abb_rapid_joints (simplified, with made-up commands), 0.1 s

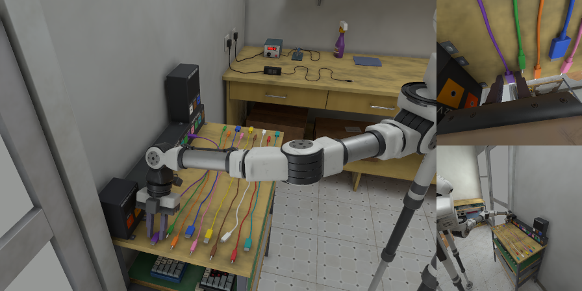R joints -45 92 103 52 -76 -84 -100, 879 313 16, 0 39 -92, -100 -1 0, 26. Torso joints 592. Base. Camera 525 847 721, 25 -79 -56, -96 -29 -2
MoveAbsJ [-44.5,91.6,103.3,51.5,-76.4,-83.8,-99.8], v10, fine, tool0;
g_MoveTo 26.2;
Set_torso [592.0];
Set_base [0.0,0.0,0.0];

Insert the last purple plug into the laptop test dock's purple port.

MoveAbsJ [-44.4,91.4,103.3,51.3,-76.2,-83.6,-99.8], v20, fine, tool0;
g_MoveTo 0.2;
Set_base [-0.1,0.0,0.0];
